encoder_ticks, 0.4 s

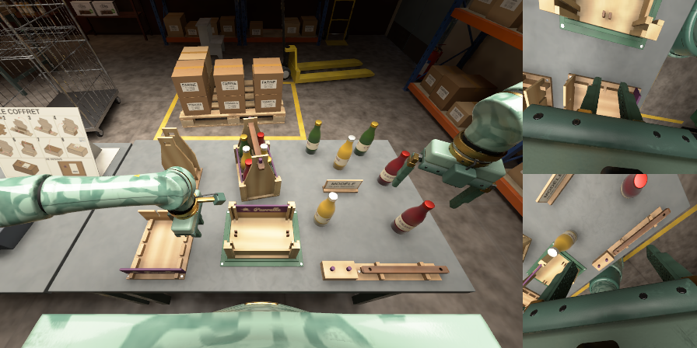R joints 112 78 -116 120 -120 98 -141, 360 -377 309, -1 0 -100, -48 -88 0, 110. L joints 65 46 -96 116 87 -90 12, 344 184 140, 0 -1 -100, -100 0 0, 28. Torso joints 462. Base. Head 0 52. Camera 107 0 693, 62 0 -78, 0 -100 0
3320,2936,723,3408,685,3162,445,110,2792,2570,953,3371,3043,1021,2182,28,462,0,0,2048,2048,2635

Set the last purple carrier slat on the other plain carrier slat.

3320,2935,723,3409,684,3163,446,110,2746,2778,947,3479,2976,1091,2075,28,462,0,0,2048,2048,2635
